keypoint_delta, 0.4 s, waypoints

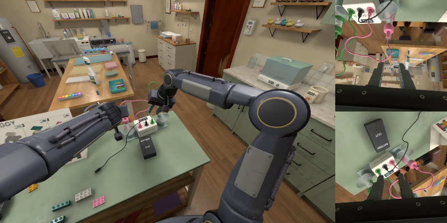R -67 408 500, -43 87 24, -90 -40 -16, 30. L -236 385 469, -25 56 79, -95 0 -30, 30. Base. Camera 691, 0 64 77, 100 0 0

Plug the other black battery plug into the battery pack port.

R410516479500509442500506468 L419473443499500500499500500 B500500500
